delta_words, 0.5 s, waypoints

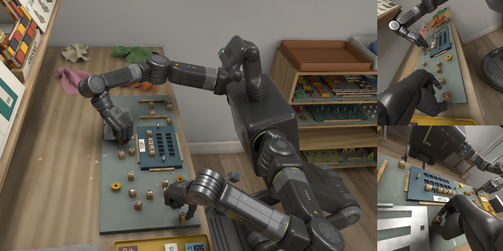R -170 855 1074, 0 100 0, 92 0 -40, 8, tips 15 30 124, 15 63 126, 6 43 74, -10 40 66, -22 39 59. L 52 833 737, 0 100 0, 53 0 -85, 18, tips 15 -23 124, 15 -70 125, 6 -43 74, -10 -40 66, -22 -39 59. Base. Camera 894, 5 58 81, 100 -8 0

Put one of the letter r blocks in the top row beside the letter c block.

R left 1 up 12 close 8t501509497i502489497m500500497r500501498l501501498 L right 0 close 1t500501500i500500500m500500500r500500500l500500500 B500500500
